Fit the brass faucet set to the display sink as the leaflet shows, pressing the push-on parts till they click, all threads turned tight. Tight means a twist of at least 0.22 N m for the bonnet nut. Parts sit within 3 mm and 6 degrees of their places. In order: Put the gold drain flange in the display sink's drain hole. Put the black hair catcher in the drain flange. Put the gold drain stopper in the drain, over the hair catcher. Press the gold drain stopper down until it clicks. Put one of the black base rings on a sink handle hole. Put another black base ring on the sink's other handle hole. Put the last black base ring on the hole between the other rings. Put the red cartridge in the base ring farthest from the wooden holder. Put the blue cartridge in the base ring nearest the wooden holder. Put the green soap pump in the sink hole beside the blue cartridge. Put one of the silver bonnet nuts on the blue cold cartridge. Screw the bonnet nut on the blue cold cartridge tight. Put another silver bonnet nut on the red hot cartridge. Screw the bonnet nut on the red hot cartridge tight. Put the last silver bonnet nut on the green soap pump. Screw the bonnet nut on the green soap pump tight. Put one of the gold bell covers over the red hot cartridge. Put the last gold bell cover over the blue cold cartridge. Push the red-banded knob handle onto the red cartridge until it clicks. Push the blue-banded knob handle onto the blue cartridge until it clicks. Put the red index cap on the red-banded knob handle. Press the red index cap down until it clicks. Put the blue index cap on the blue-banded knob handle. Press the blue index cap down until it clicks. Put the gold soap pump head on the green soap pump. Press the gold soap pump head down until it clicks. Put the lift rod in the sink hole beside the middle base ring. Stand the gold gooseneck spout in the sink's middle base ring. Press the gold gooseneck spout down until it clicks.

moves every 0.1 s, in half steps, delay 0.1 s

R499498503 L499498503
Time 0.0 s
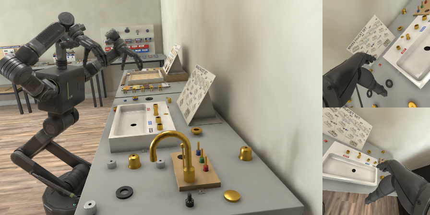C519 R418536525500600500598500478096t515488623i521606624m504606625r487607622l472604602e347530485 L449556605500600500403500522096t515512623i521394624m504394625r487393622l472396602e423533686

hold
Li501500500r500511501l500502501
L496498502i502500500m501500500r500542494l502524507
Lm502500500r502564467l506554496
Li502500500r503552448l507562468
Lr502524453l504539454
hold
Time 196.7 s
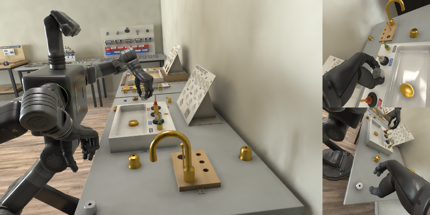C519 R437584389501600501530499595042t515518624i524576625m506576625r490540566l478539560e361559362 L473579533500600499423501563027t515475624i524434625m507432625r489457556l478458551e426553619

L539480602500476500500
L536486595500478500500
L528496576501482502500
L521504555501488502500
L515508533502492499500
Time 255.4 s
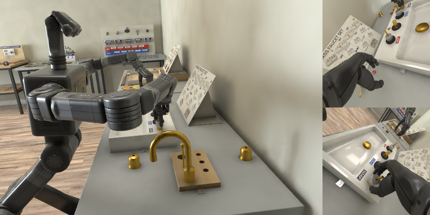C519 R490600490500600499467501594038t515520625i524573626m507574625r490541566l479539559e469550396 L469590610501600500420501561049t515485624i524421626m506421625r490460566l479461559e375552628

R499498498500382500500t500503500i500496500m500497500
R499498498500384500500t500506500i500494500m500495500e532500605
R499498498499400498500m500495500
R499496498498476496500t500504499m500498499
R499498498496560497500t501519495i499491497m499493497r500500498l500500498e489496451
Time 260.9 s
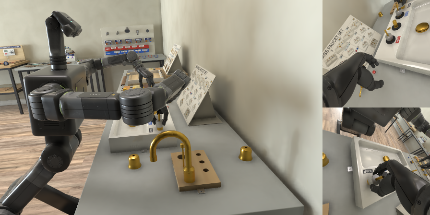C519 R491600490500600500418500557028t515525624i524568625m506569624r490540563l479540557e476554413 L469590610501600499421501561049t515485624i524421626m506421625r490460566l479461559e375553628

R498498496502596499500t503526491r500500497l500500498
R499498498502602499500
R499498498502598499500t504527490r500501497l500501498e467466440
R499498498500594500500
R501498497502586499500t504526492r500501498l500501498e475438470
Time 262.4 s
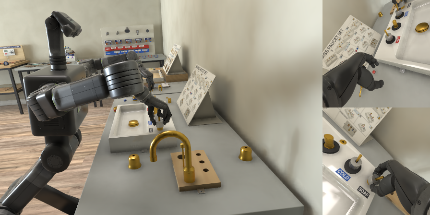C519 R490600490500600500598500519028t516525624i524568625m506568624r490543556l478542551e470532406 L469590610501600500421501561049t515485624i524421626m506421625r490460566l479461559e375553628

R501498497500606500500t503532487i498482494m500486494
R500498496500604500500t501514496i499493498m500494498e513494600
R500498496499598498500t500499500i500501500m500501500e502476592
R500498496497534499500i500502500m500502500
R500498496498454501500t500499500i500503500m500503500
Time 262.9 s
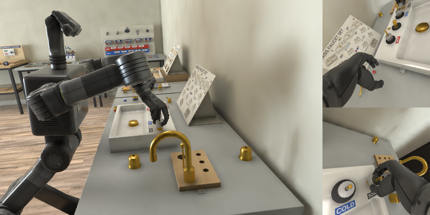C519 R490600491501600500578499437031t515523624i524568625m506569625r490543556l478542551e475529430 L469591610501600500420501561049t515485624i524421626m506421625r490460566l479461559e375552628

R500498496501406502500t500499500i500503500m500503500
R497498495500394500500t500498500i500503500
R499498498500388500500
R498498501500388500500
R498500501502390499500i500501500m500501500r500498503l500500502e468518404
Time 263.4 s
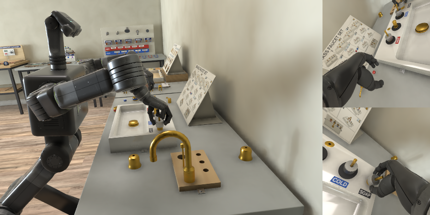C519 R491600490500600499599500514037t516521624i524573625m506572625r490543556l478542551e472529413 L469590610501600500421501561049t515485624i524421626m506421625r490460566l479461559e375552628

R497498499503394501500t499499500r500498506l501498505
R498496496503406501500i500501500r500499505l500498503
R499498498502416499500m501501501r500500503l501498505
R499498498502424499500r500500502l500500503
R502498499503428501500r500500502
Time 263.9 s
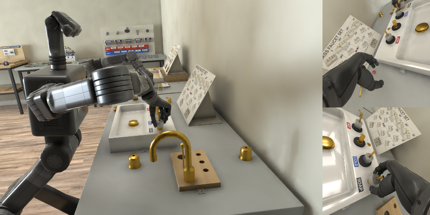C519 R490600490500600499555501584039t515520624i524574625m506574625r490541561l478540556e465533395 L469590610501600499420501561049t515485624i524421626m506421625r490460566l479461559e375553628

R502496499503428501500r500500502l500500502e505544488
R500498500502428499500r500500502e513572495
R499498498500422500500r500500502e521596509
R500500496500410500500r500500502
R498500496500398500500l501500501
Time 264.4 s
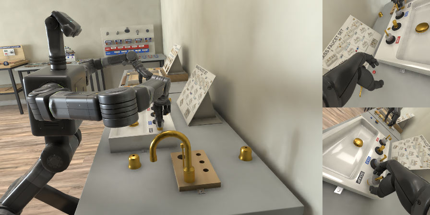C519 R490600490500600499491501600039t515520624i524574625m507574626r490541564l478540559e467547393 L469590610501600500420501561049t515485624i524421626m506421625r490460566l479461559e375552628

R500498500500392500500
R498498501500390500500
R499498498500392500500e533506594
R498498496499390498500t500505500i500495500m500494500
R498498496499390498500e521490600
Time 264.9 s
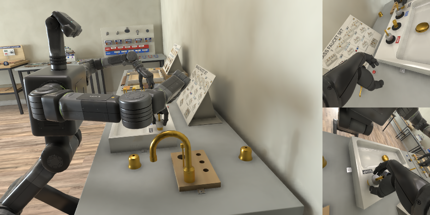C519 R490600490500600500413500550039t515520624i524574625m507574626r490541566l479540560e476556412 L469591610501600500420501561049t515485624i524421626m506421625r490460566l479461559e375553628

R499498498499430498500i500495500m500494500
R499500498497512499500t500499500i500499500m500499499
R500502496497580499500t501514497i499494498m499493497r500500499l500500499e489502433
R501500493499606498500t503530490i498486496m499487494r500500497l500500497
R500498496501610497500t504541483i497480493m499481492
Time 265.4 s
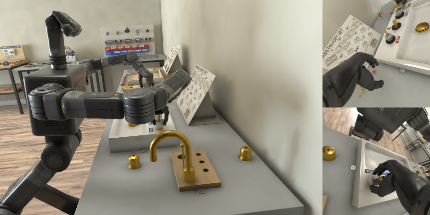C519 R490600490500600499411500546029t515524624i524568625m506568625r490541565l479540559e477556418 L469591610501600499421501561049t515485624i524421626m506421625r490460566l479461559e375552628

R499496498501610497500t505538484r500500497e467488406
R499496498502610499500i497479493m499479492r500500497l501501498
R499496498502606499500l501501498e464466431
R499496498502602499500t504532487i498482494m500482493r500500497l501501498e468444449
R501496497501592497500t503526491i499486496m501486495l500500498
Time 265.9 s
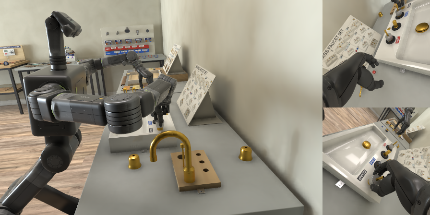C519 R490600490500600499487501599026t515526624i523568625m504568625r490541561l479540555e469552396 L469590610501600499420501561049t515485624i524421626m506421625r490460566l479461559e375553628

R501496497502584499500t502519495i499490498m501490497r500501497l500500498
R501496497502578499500t502512497i499494499m501493498l500500498e490452494
R498498496502576499500t501505499i499497500m500496499r500501497l500501498
R498498496500576500500t500503499i499497499m500497499r500501499
R499498498500582500500t500505499i498496499m500496499
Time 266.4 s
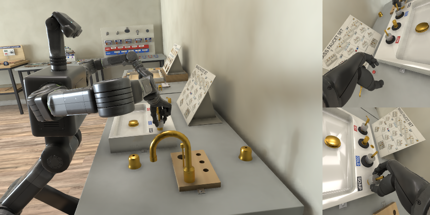C519 R490600490500600500556500583029t515525624i525569626m506569626r490542557l478541552e465540392 L469590610501600499420501561049t515485624i524421626m506421625r490460566l479461559e375553628

R499498498500592500500t501510498i498493498m500493498r500501501l500500501e525480555
R499498498500598500500t502520495i498488497m500488496
R501498497500604500500t503532489i498482495m499483493
R501498497500608500500t503533487i497482494m499483492r500500499l501500499e534488600
R501498497499610498500i497482494m500483493
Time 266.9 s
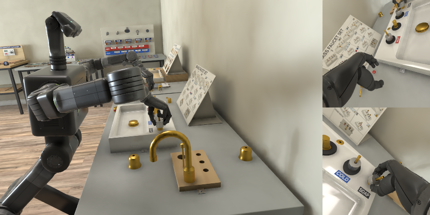C519 R490600490500600500599500512027t515525624i524567625m506567625r490542558l478541553e472536407 L469590610501600500420501561049t515485624i524421626m506421625r490460566l479461559e375553628

R500498496499610498500t502519495i498490498m500491497l500500499e520490608
R500498496499610498500t500502500i501499500m500499500r500500501l499500501e509476604
R500498496500570500500t500499500i500501500m500501500e494458569
R500498496500486500500t500499500i500502500m500502500l500500501e488460502
R498498496500418500500t501499500i500503500m500502500
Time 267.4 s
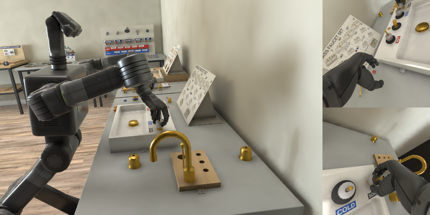C519 R491600491500600500579500439031t514523624i525568625m506568626r490542558l477541553e476530431 L469591610501600499420501561049t515485624i524421626m506421625r490460566l479461559e375553628

R498498496500390500500t501498500i500503500m500503500
R498500496500388500500t500497500i500504500m500504500
R499498498500388500500
R497498499500390500500t500499500r500499502l501499502
R497498499500394500500r500498504l501498503e467516415
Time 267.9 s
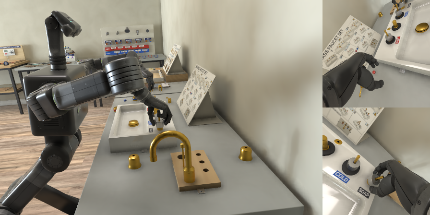C519 R490600490500600499596500529039t515520625i524573626m506573626r490542558l478541553e471530409 L469590610501600500421501561049t515485624i524421626m506421625r490460566l479461559e375552628

R499498498503402501500r500497504l500499502
R502496499503412501500i499500500r500498503l501498503
R502498499502420499500r500500502l501499503
R500498500502426499500r500500502
R502496499503428501500r500500502e504538491
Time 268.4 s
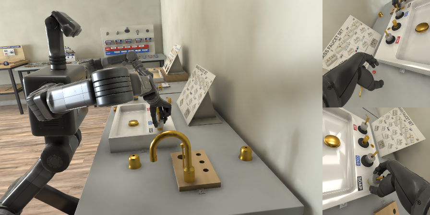C519 R490600490500600499546501589039t515520624i524573626m506573626r490540563l479539557e465533394 L469590610501600499420501561049t515485624i524421626m506421625r490460566l479461559e375552628

R502498499503430501500r500500502l500500501e512570493
R499498498502430499500l500500501e517590502
R498500496500416500500e524594523
R501496497500400500500t500502500i500498500m500498500r500501501
R499502498500388500500t500505500i500495500m500494500
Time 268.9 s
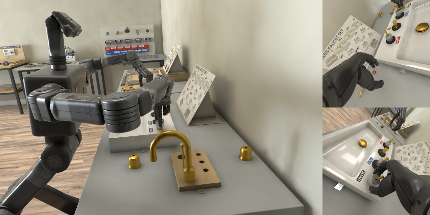C519 R490600490500600500479500598038t515520624i523573626m506573626r490540565l479539559e468550394 L469590610501600500420501561049t515485624i524421626m506421625r490460566l479461559e375553628

R498498501500390500500t500505500i500495500
R497498499500424500500t500505500i500495500m501499500
R498498496499468498500t500508498i500497499m500497498r500500499
R499498494499492498500t502525493i499490497m500490496r500500497l500501498
Rt503537485i498482494m499483493l501500497
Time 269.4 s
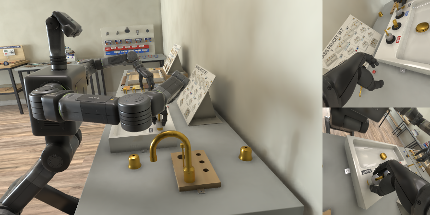C519 R490600490500600500424500565030t515524624i524570626m506569625r491540566l479539559e475557410 L469591610501600499420501561049t515485624i524421626m506421625r490460566l479461559e375553628

Rt505538483i498480493m499481492r500500497
R497498499500516500500t505538483i497478493m500479491r499500497l501500498
R497498499499554498500t505537484i497479493l500500498e484490458
R497498499499586498500t504534486i497481494m500482493r500500497l500500498
R498498496502600499500t503528490i497485496m499486495l500500498e466476425
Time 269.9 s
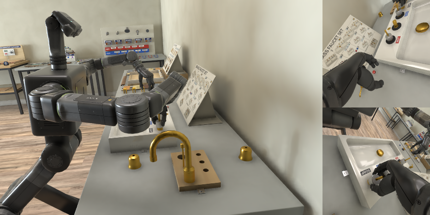C519 R491600490501600499442501582027t515526624i525568625m507568625r490540561l479539555e474557406 L469590610501600499421501561049t515485624i524421626m506421625r490460566l479461559e375552628

R498498496502600499500t503521494i497490498m499490497r500501497l500501498
R499498498502594499500t502514496i497493498m500493498l500501498
R499500498502588499500t502510498i498494499m500494499r500501497l500501498
R499500498502584499500t501507498i499495499m500496499r500501498
R499498498500582500500m500495499l500501499
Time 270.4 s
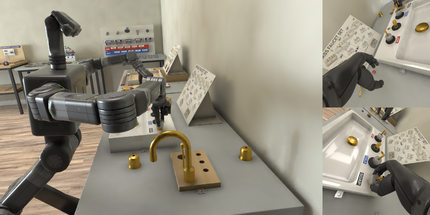C519 R490600490501600500522500597028t516525624i524569625m506569625r490541557l479540552e466549392 L469590610501600499420501561049t515485624i524421626m506421625r490460566l479461559e375552628

R501500497500584500500t502513497i499492498m500492498r499502500
R501500497500588500500t502521494i498488497m500489496l500501500
R501500497502594499500t503531489i497484495m500484494
R501498497502598499500t503530489m500485494r500500499
R501498497500602500500t503528490
